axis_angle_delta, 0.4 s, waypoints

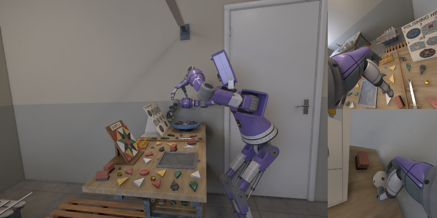R 448 -720 44, 0 0 -100, 43 -90 0, 30, tips 15 16 107, 16 78 109, 6 44 63, -10 42 56. L 479 -79 343, 0 0 -100, -100 0 0, 96, tips 15 12 123, 21 -106 124, 4 -106 125, -13 -107 122. Base. Camera 816 1351 480, -14 -98 -15, -99 15 -5

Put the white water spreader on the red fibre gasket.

right position: -1.7 6.6 6.2; rotation: -0.02 -0.01 1.00 16.3; gripper: 1.5; thumb: 0.1 0.6 -0.1; index: 0.1 -0.6 -0.1; middle: 0.0 0.1 -0.1; ring: 0.0 0.1 -0.1
left position: 0.0 0.1 0.0
base: 0.0 0.0 0.0
